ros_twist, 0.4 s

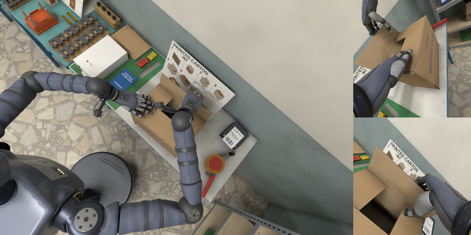R 620 -299 1165, 19 1 -98, 98 5 19, 62, tips 15 8 124, 21 86 125, 4 85 125, -12 86 121, -28 88 109. L 492 -85 1068, 5 -9 -99, -37 92 -10, 30, tips 56 -104 74, 28 -143 98, 4 -155 101, -18 -145 97, -40 -123 85. Base. Camera 284 -319 1969, 30 3 -95, 49 -86 13

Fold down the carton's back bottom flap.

right_twist: {linear: {x: -0.114, y: 0.022, z: -0.003}, angular: {x: -0.01, y: 0.25, z: 0.01}}
right_gripper: {position: 0.051}
right_thumb: {thumb_x: 0.000, thumb_y: 0.000, thumb_z: 0.000}
right_index: {index_x: 0.000, index_y: 0.000, index_z: 0.000}
right_middle: {middle_x: 0.000, middle_y: 0.000, middle_z: 0.000}
right_ring: {ring_x: 0.000, ring_y: 0.000, ring_z: 0.000}
right_little: {little_x: 0.000, little_y: 0.000, little_z: 0.000}
left_twist: {linear: {x: 0.000, y: 0.000, z: 0.000}, angular: {x: 0.00, y: 0.00, z: 0.00}}
left_gripper: {position: 0.014}
left_thumb: {thumb_x: 0.000, thumb_y: 0.000, thumb_z: 0.000}
left_index: {index_x: -0.004, index_y: -0.002, index_z: -0.003}
left_middle: {middle_x: 0.000, middle_y: 0.000, middle_z: 0.000}
left_ring: {ring_x: 0.000, ring_y: 0.000, ring_z: 0.000}
left_little: {little_x: 0.000, little_y: 0.000, little_z: 0.000}
cmd_vel: {linear: {x: 0.000, y: 0.000}, angular: {z: 0.000}}
